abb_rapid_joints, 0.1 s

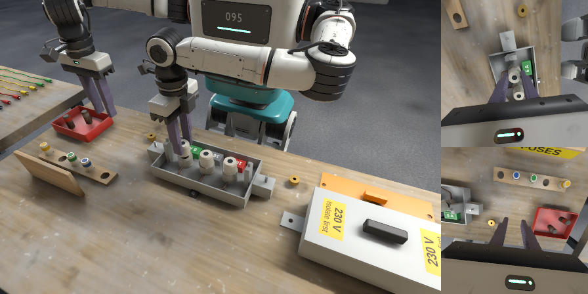R joints 108 56 -99 107 -78 93 -132, 436 -269 128, 0 0 -100, 4 -100 0, 36. L joints 91 9 -85 90 -89 95 170, 426 -19 83, 0 0 -100, -100 1 0, 34. Torso joints 337. Base. Camera 807 294 521, -65 -34 -68, -45 89 -2
T_ROB_R: MoveAbsJ [108.4,56.2,-99.4,107.1,-78.5,92.6,-131.9], vmax, fine, tool0;
T_ROB_R: g_MoveTo 36.3;
T_ROB_L: MoveAbsJ [90.6,9.5,-85.3,90.4,-89.4,94.8,170.2], vmax, fine, tool0;
T_ROB_L: g_MoveTo 34.5;
Set_torso [337.1];
Set_base [0.0,0.0,0.0];

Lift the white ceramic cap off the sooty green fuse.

T_ROB_R: MoveAbsJ [108.2,54.4,-99.1,107.4,-78.2,92.3,-129.9], vmax, fine, tool0;
T_ROB_L: MoveAbsJ [91.5,9.5,-84.6,90.2,-88.5,95.7,170.1], vmax, fine, tool0;
T_ROB_L: g_MoveTo 1.4;
